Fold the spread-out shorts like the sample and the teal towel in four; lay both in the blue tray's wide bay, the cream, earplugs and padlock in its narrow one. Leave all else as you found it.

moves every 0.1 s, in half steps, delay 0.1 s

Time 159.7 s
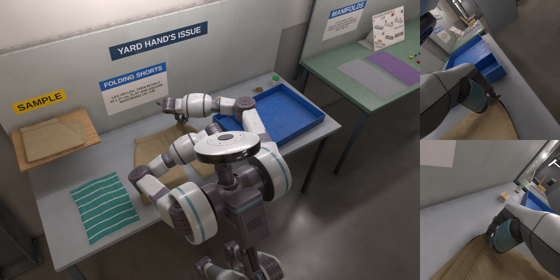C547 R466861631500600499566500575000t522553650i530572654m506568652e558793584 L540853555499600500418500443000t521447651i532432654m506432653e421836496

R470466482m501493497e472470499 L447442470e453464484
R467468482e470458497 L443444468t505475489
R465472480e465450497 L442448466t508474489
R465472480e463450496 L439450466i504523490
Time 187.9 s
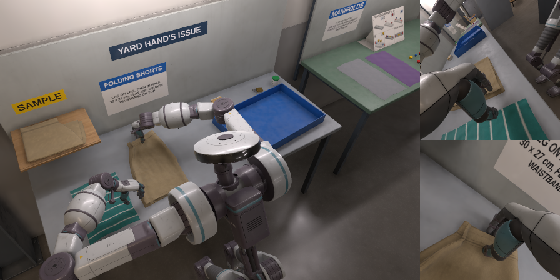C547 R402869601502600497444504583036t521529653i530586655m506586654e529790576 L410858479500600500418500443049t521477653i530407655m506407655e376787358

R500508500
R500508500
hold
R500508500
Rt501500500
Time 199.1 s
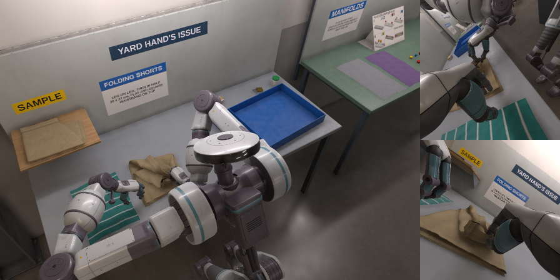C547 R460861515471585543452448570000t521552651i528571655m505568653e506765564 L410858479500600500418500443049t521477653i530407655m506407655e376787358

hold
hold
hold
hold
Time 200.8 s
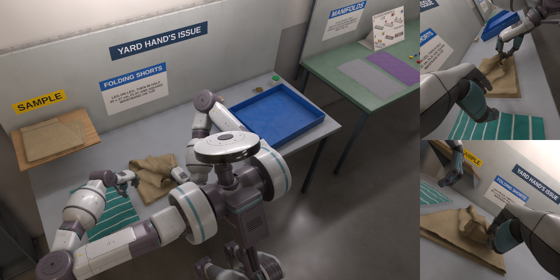C547 R460861516471585543452448570000t521552651i528571655m505568653e506765564 L406847487500600500453500412053t521479653i530405655m506405655e377776355

L489480529501466501500t500501500i500498500m500499500
L489482529501464501500i500499500
L490484531500464500500t500502500i500499500m500498500
L490484534500464500500t500501500m500499500
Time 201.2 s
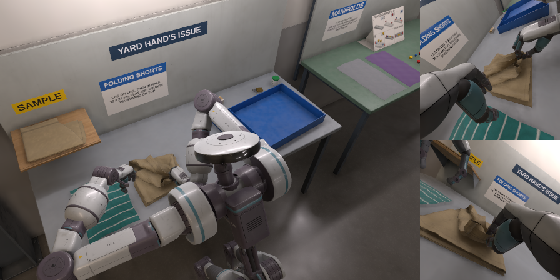C547 R460861516471586543452448571000t521552651i528571655m505568653e506765564 L404843492500600500476500403055t521480653i530404655m506404655e376780356

L491486538500466500500t500502500i500499500m500498500e490568536
L491488541500466500500t500501500m500499500e488570541
L491488541500468500500i500498500e491578549
L493490539500468500500t500501500m500499500e492580553
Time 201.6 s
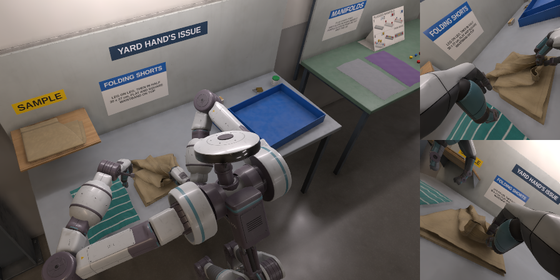C547 R460861516471585543452448571000t521552651i528571655m505568653e506765564 L402840500501600499500499400058t521481653i530403655m506402655e374793362

R500498500501500501500 L494490541501470501500
L494492541500472503500i500499500
L494494538499476501500t500501500
L496496537499478501500i500499500m500499500
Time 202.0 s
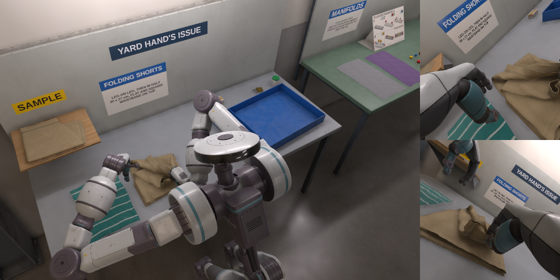C547 R460861516471585543452447570000t521552651i528571655m505568653e506765563 L400838508500600500520500402060t521482653i530402655m506402655e373808374

L496498531499480501500
L496496528501482501500
L496498517501488501500
hold
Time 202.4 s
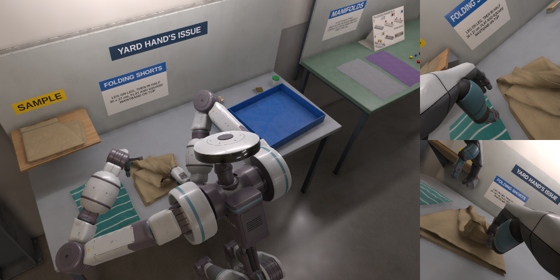C547 R460861516471585543452448570000t521552651i528571655m505568653e506765563 L399837514500600500534500406061t521483653i530401655m506401655e372817384

L500500500
hold
hold
R500504497499500499500
R499508496496500498500
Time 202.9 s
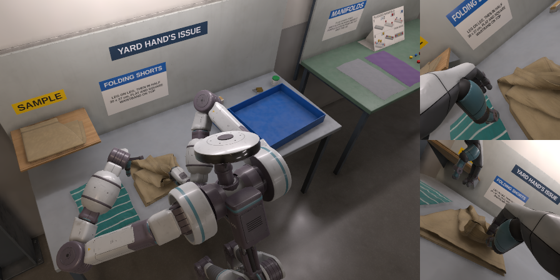C547 R460861516470585543452447570000t521552651i528571655m505568653e506765563 L399837515500600500534500406061t521483653i530401655m506401655e372818386

R499510493496500498500
R500508494
R500508494497500497500
R500510494
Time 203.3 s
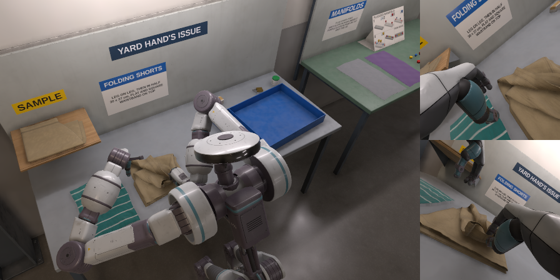C547 R460863514471586542451449571000t521552651i528571655m505568653e505767564 L399837515500600500534500406061t521483653i530401655m506401655e372818386

R499510493496500498500
R500510492494500497500
R500504494493500495500t503519493i501482493m501494498
R502500496490500493500t502504499i501493497m501500500
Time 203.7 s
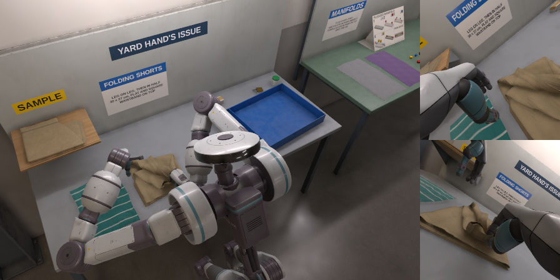C547 R460865513473588539451452573000t521552651i528571655m505568653e505768564 L399837515500600500534500406061t521483653i530401655m506401655e372818386

R502498496488500492500t500493502i501500500m501504501
R503500497488500492500t500492502i500501500
R503500497488500492500t500489502i500504500m500505501
R500500497489500491500t500494501i500502500m500502500
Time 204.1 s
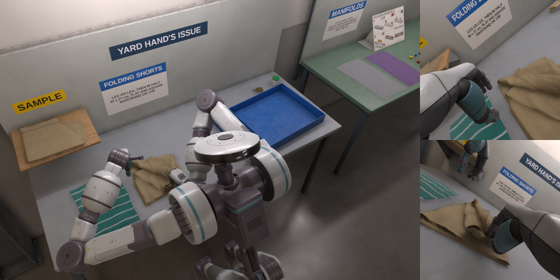C547 R460865512477592533449460576004t521547653i530571655m506571654e509766566 L399837515500600500534500406061t521483653i530401655m506401655e372818386

R500498497488500492500t500495500i500504500m500504500
R501500499488500492500t500500499i500501500m500501500
R501500499488500492500t500497500i500504500m500504500
R501500499488500492500t500499500i500502500m500501500
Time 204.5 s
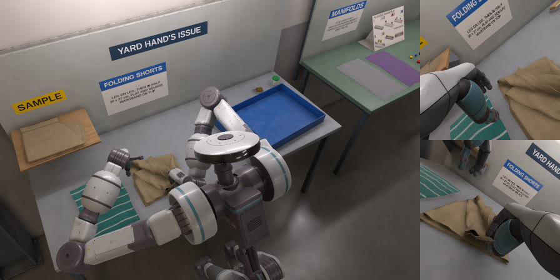C547 R461865511483595525447469579014t521540653i530575655m506575654e514764569 L399837515500600500534500406061t521483653i530401655m506401655e372818386

R502498496488500492500t500496500i500505500m500505500
R502498496488500492500t500499500i500502500m500502500
R502500496489500491500t500496500i500505500m500505500
R500500497489498491500t500498500i500501500m500501500
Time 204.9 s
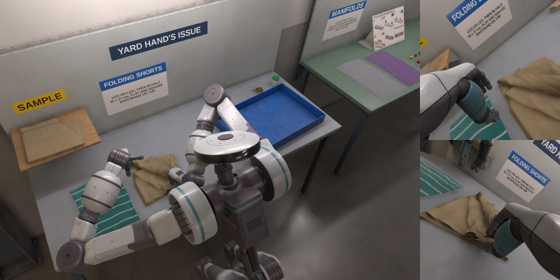C547 R461865510488598517445479581021t521537653i530579655m506579654e519763571 L399837515500600500534500406061t521483653i530401655m506401655e372818386

R503502494490500493500t500496500i500503500m500503500
R506502492493500495500t500498500i500501500m500501500
R508502488496500498500t500498500i500502500m500502500
R508502488496500498500i500502500
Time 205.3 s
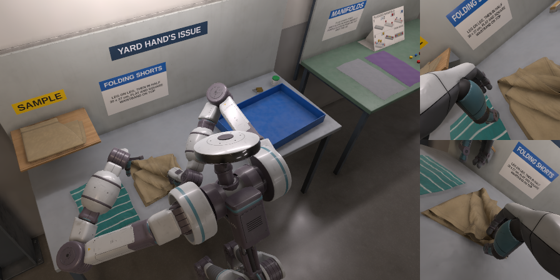C547 R462865509493599511444487582027t521534653i530581655m506582654e521762572 L399837515500600500534500406061t521483653i530401655m506401655e372818386

R506504489
R506502489496500498500t500499500m500501500
R506502489
R506502489497500497500
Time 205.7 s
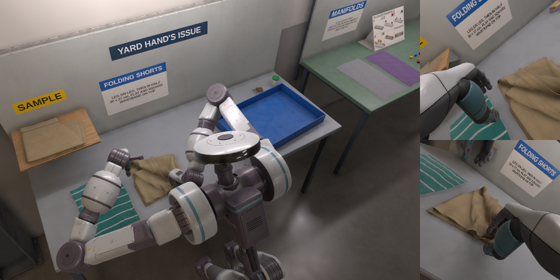C547 R464866506494599509444489582029t521534653i530583655m506583655e521763572 L399837515500600500534500406061t521483653i530401655m506401655e372818386

R506504489497500497500
R506502489497500497500
R508502488
R509500486
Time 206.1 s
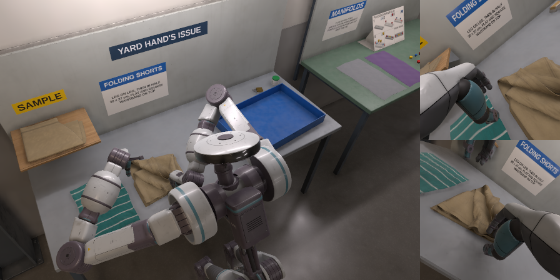C547 R465866504495600507444492582030t521533653i530583655m506584655e521764572 L399837515500600500534500406061t521483653i530401655m506401655e372818386

R509500486
R509500486
R511502485
R509502486
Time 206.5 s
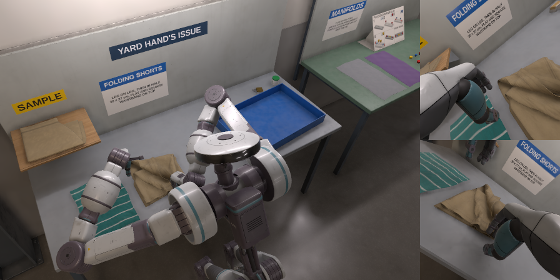C547 R467866501495600507444492582030t521533653i530583655m506584655e519765571 L399837515500600500534500406061t521483653i530401655m506401655e372818386

R506502492
hold
hold
hold
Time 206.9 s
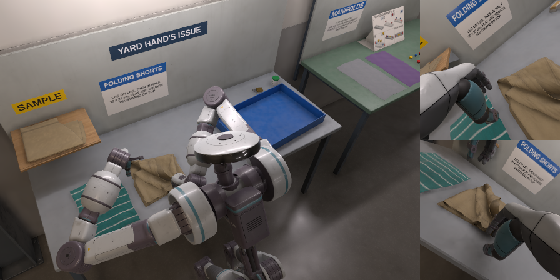C547 R468867499495600507444492582030t521533653i530583655m506584655e517767571 L399837515500600500534500406061t521483653i530401655m506401655e372818386

hold
hold
Rm499500500
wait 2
B493500500
Rm500499499 B479500500
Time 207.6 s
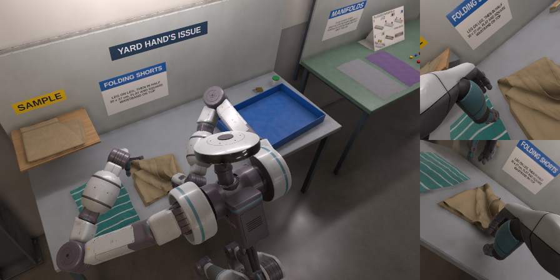C547 R468867499496600507444492582030t521533653i530583655m505584655e517767571 L399837515500600500534500406061t521483653i530401655m506401655e372818386

B463500500
B449500500
Rm501500500 B443500501
R503496494500500500500 B443500501
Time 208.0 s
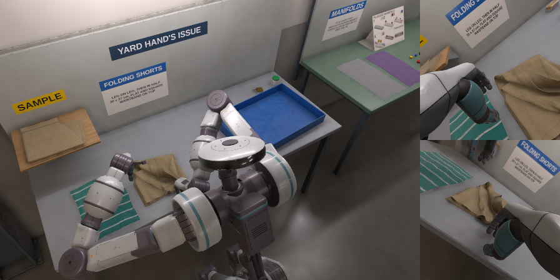C547 R474867490496600506444492582030t521533653i530583655m505583654e524767560 L405838505500600500534500406061t521483653i530401655m506401655e379818376

B452500500
B466500500
B484500500
hold
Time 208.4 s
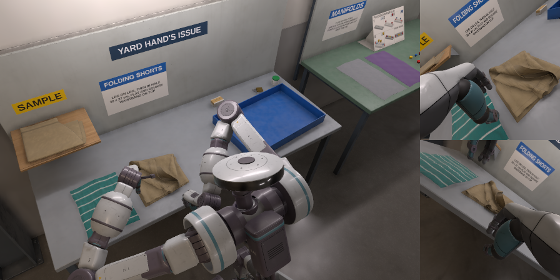C547 R485866471496600507444492582030t521533653i530583655m506584654e534766543 L416837486499600501534501406061t521483653i530401655m506401655e389818358

hold
hold
hold
L503496494500500500500
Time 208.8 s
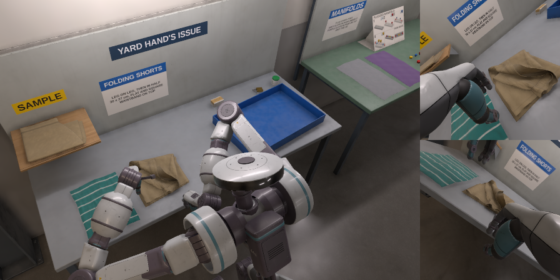C547 R485867472496600506444493582030t521533653i530583655m506584654e534766543 L415838487500600500535500406061t521483653i530401655m506401655e389818358

hold
hold
hold
hold
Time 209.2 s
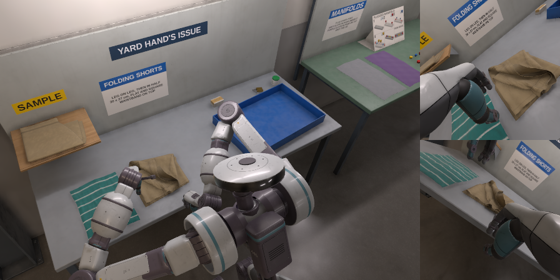C547 R485866471496600506444492582030t521533653i530583655m506584654e534766543 L416837486500600500535500406061t521483653i530401655m506401655e389818357

hold
R495496507500498500500 L503500503500504500500
R491494514499494499500 L501500507500508500500t500501500
R488492522499492499500 L502502511500512500500
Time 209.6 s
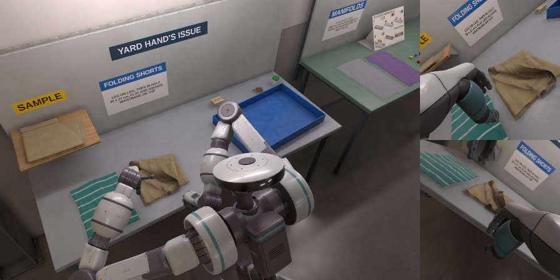C547 R485866471496600506443492582030t521533653i530583655m506584654e535766543 L416837486500600500534500406061t521483653i530401655m506401655e389818358

R490490525496492498500 L502502511500514500500i500499500m500499500
R490490528496492498500 L505502512500514500500
R492488529497490497500 L505500514500514500500t500501500
R494488532497490497500 L506502516500516500500i500499500
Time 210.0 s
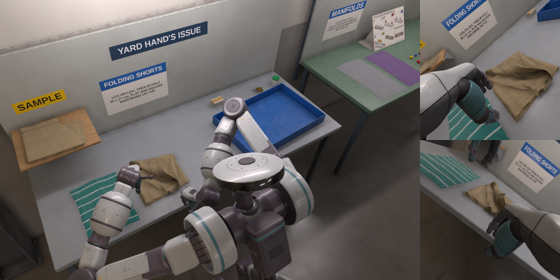C547 R483865476497600504439495579030t521533653i530583655m506584654e542761546 L416838488500600500525500403062t521483653i530400655m505400655e389818359

R496486537496490498500 L506502516500516500500t500502500m500499500
R497488538496488498500 L508504517500518500500
R498486542496488498500 L509502519500518500500i500499500
R500484544497488497500 L509504519500520500500
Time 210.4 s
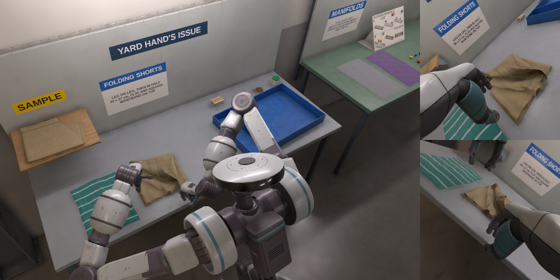C547 R482862483499600502433498574030t521533653i530583655m506584654e553756549 L418838492500600500514500401065t521485653i530400655m505399655e389820362

R501482545497488497500 L510504520501520499500i500499500m500499500
R508482547499486499500e573466509 L510504520500520500500
R515480552499486501500e587468509 L512504522500520500500t501501500i500499500m500499500
R524478559500486500500e596470507 L513504523500522500500
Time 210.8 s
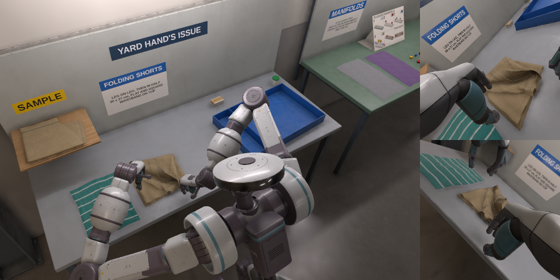C547 R482859491500600500427500568030t521533653i530583655m506584654e566750551 L420839496500600500500500400066t521485653i530399655m505399655e389822366

R531476564500486500500e607472504 L516506523500522500500t500502500i500499500m500499500
R536476565500486500500e617486503 L516504523500522500500i500499500
R538478568500486500500e633512505 L517506525500522500500i500498500m500498500
R539478572500486500500e637524501 L517504525500524500500i500499500
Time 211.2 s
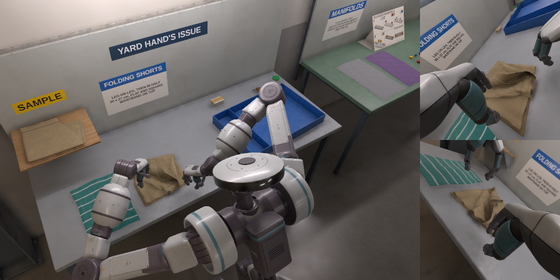C547 R488854503500600500420500560030t521533653i530583655m506584654e587745552 L423840500500600500485500401068t521487654i530398655m505398655e390825373

R541480574499484501500e635536493 L520508525500524500500t500501500i500499500
R537482572499486501500e622522488 L519506526500524500500
R532486571500488500500e600520484 L522508526500524500500t500501500i500499500m500499500
R528488569500492500500e581510482 L522508526500524500500
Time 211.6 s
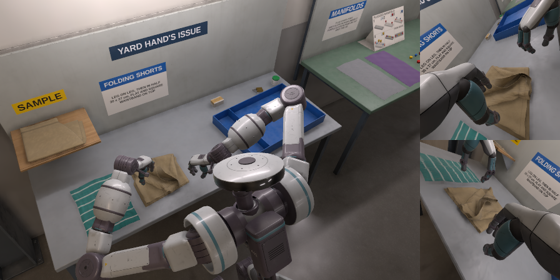C547 R495850518500600500414500552030t521533653i530583655m506584654e613750552 L426841505500600500469500405070t521487654i530397655m505396655e391828380

R525490569500494500500e571518483 L522510526500522500500t500501500i500499500
R524488568500496500500e560512483 L520506528500522500500
R524490568500496500500e556518484 L524508526500522500500t500502500i500499500m500499500
R523490566500496500500e549518485 L523510525500520500500
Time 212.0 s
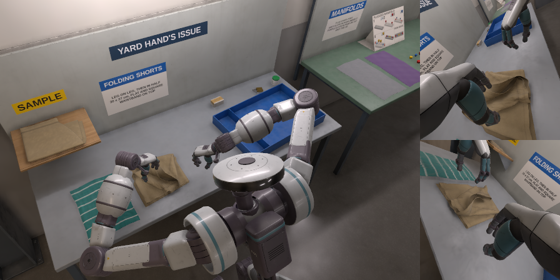C547 R500848531500600500412500547030t521533653i530583655m506584654e628752548 L430843511500600500454500411072t521488654i530396655m505396655e392830388

R520490563500496500500e544518486 L523508525500520500500i500498500
R519492562500496500500e537512487 L522508524500520500500
R517496560 L523512522500518500500m500499500
R516492559500496500500 L520506522500516500500
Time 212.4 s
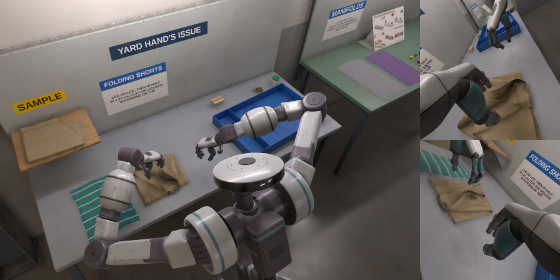C547 R505846544500600500410500544030t521533653i530583655m506584654e637756546 L435845515500600500441500419074t521489654i530394655m505395655e393833396

R515496554 L522508521500516500500t500501500
R515496552e519510494 L519508521500516500500
R514498547500498500500e523524495 L520508519500514500500
R512498543500496500500e516522496 L518506519500514500500
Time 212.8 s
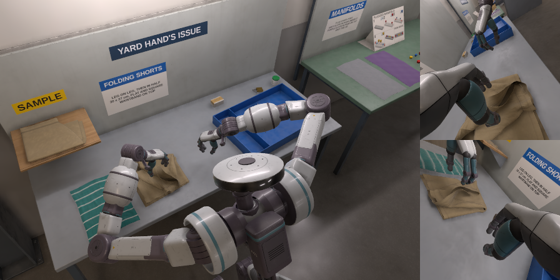C547 R508845555500600500410500543030t521533653i530583655m506584654e641756544 L439846520500600500433500426075t521490654i530394655m505394655e395834403

R510500540 L516506515500512500500
R505498526 L509504510
hold
hold
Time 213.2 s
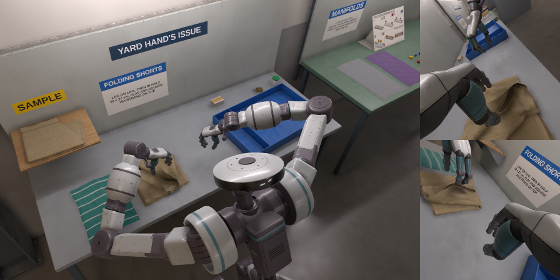C547 R510845563500600499409500541030t521533653i530583655m506584654e643759543 L442847523500600500427500432075t521490654i530394655m505394655e397835408

hold
hold
L500508500501500499500
L501518499503500497500
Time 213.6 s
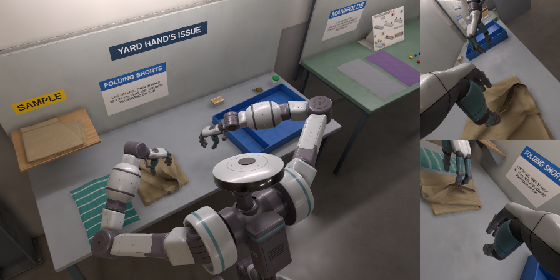C547 R510845563500600500409500541030t521533653i530583655m506584654e643759543 L442847523500600500427500432075t521490654i530394655m505394655e397835408

L502526496504500496500
L502528496504500496500
L503532497503500494500
L501534499505500493500
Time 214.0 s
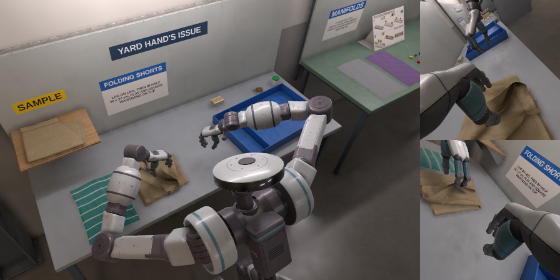C547 R510845563500600500409500541030t521533653i530583655m506584654e643759543 L443852522502600502427503432075t521490654i530394655m505394655e398837405

L501538499505500493500
L501536499505500493500
L503536497503502494500
L503532497504500496500
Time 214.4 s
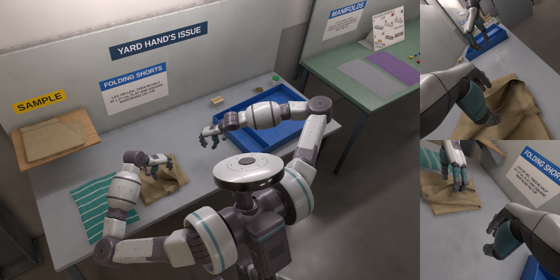C547 R510845563500600500409500541030t521533653i530583655m506584654e643759543 L444859522507600505427508432075t521490654i530394655m505394655e399842401

L503528497504500496500
L503522497504500496500t500499500i500502500m500502500
L503512500m500501500
L504504502500500500500t501493500i499505500m501503500
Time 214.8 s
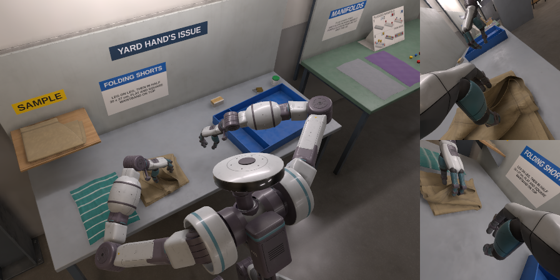C547 R510845563500600500409500541030t521533653i530583655m506584654e643759543 L444864522510599508427512432075t521490654i530394655m505394655e401845397

L506498503t500498500i500502500
L506500503499500501500t500496500i500504500m500505500
L506498503499500501500t500497500i500504500m500505500
L506498503i500505500m500505500
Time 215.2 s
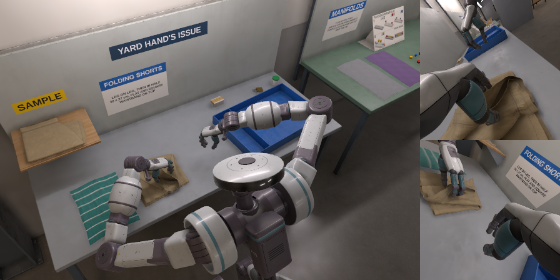C547 R510845563500600500409500541030t521533653i530583655m506584654e643759543 L445865522510599507427512432068t522486654i530398655m506398655e401845398

L507498505499500501500t500497500i500505500m500505500
L507500505t500496500i500505500m500505500
L506500503499500501500i500504500m500504500
L507500502t500496500i500505500m500504500
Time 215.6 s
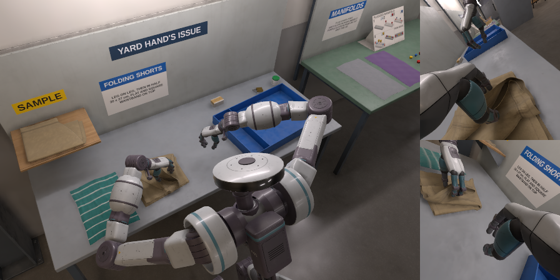C547 R510845563500600500409500541030t521533653i530583655m506584654e643759543 L446864523509599506427511432058t522482654i530404655m506404655e402845400

L507500502500500503500t500496500i500504500m500504500
L506500503t500496500i500505500m500505500
L506500503499500501500t500495500i500504500m500505500
L506498503t500495500i500505500m500505500
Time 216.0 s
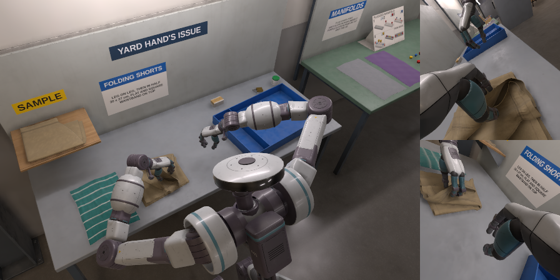C547 R510845563500600500409500541030t521533653i530583655m506584654e643759543 L447865523508600506427510432048t522478654i530410655m506409655e402845401

L506498503499500501500t500495500i500504500m500504500
L504498504t500495500i500505500m500504500
L506500503t500495500i500504500m500504500
L506500503499500501500t499494500i500505500m500505500
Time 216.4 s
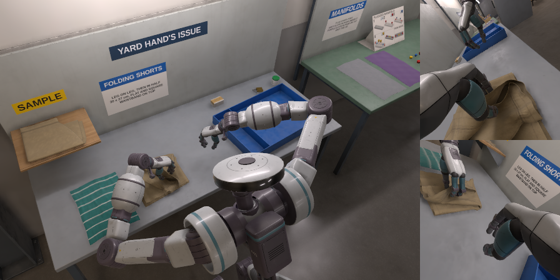C547 R510845563500600500409500541030t521533653i530583655m506584654e643759543 L449864524507600505427509432037t522472654i530415655m506415655e402845402

L506500503t499494500i500504500m500505500
L506498503t500494500i500505500m500505500
L506500503499500501500t500494500i500504500m500504500
L506498503t500496499i500502499m500501499
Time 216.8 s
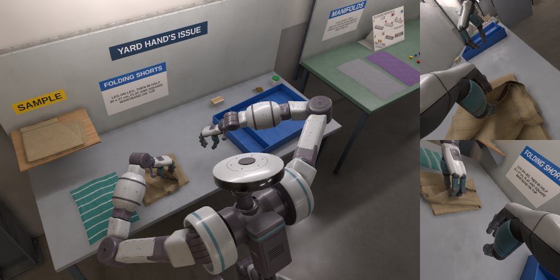C547 R510845563500600500409500541030t521533653i530583655m506584654e643759543 L450864525506600504427508432024t521466654i530421655m506421655e402845403

L506500503t501490497i500506498m500504498
L507500502500500503500t500497500i500503500m500503500
L507500505t500497501m500503501
L507498505i500501501m500503501
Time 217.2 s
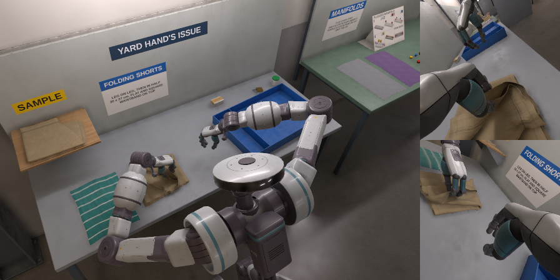C547 R510845563500600500409500541030t521533653i530583655m506584654e643759543 L451864525505600504427506432011t522458652i530426653m506425653e402845405

L506500503499500501500t500496500i500504500m500505500
L504500502t500494500i500505500m500505500
Lt500494500i500505500m500505500
L501498501t500494500i500505500m500505500
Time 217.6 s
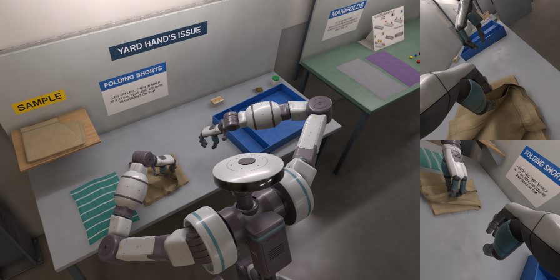C547 R510845563500600500409500541030t521533653i530583655m506584654e643759543 L452864526504600503427505432006t522456654i530429655m506430655e403845406

Lt500494500i500505500m500505500
Lt500494499i500505500m500505500
Lt500492499i500506499m500505500
Lt500494498m500501499
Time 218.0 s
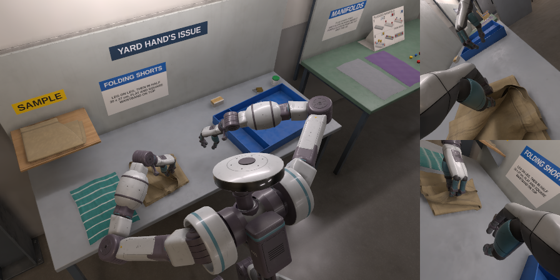C547 R510845563500600500409500541030t521533653i530583655m506584654e643759543 L452864526504600503427505432000t522452654i530433656m506435655e403845406

Lt501485495i500509496m500504497
Lt502477492i499515494m500507496
Lt502474490i499517493m500508496
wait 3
L507496499503500503500
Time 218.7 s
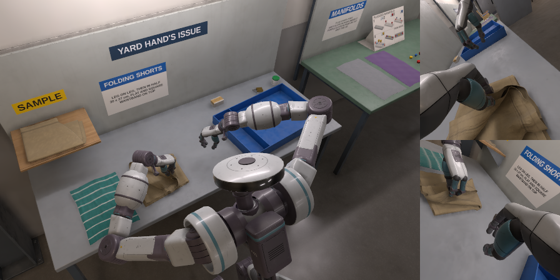C547 R510845563500600500409500541030t521533653i530583655m506584654e643759543 L452864526504600503427505432000t522449654i531434655m505438654e403845406

L513492499505500506500
L520488498510500507500
L521486499511500509500e495494494
L523488498511500512500
